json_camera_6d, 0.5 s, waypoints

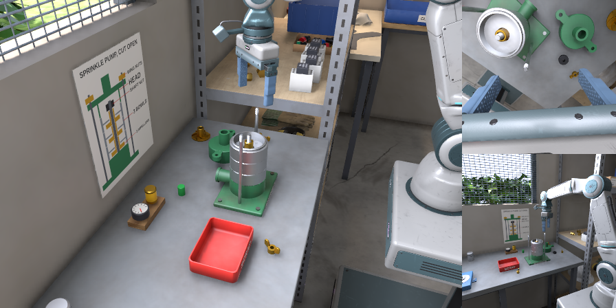R 56 -150 915, -1 83 56, -47 -50 73, 108. Base. Camera 629, 1 -83 -56
{"arm": {"position": [0.056, -0.150, 0.915], "rotation": [-0.883, 0.259, -0.391, -0.469, -0.499, 0.729], "gripper": 0.108}, "base": [0.000, 0.000, 0.000]}

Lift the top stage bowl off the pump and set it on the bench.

{"arm": {"position": [0.042, -0.047, 0.890], "rotation": [-0.894, 0.250, -0.372, -0.449, -0.503, 0.739], "gripper": 0.108}, "base": [0.000, 0.000, 0.000]}
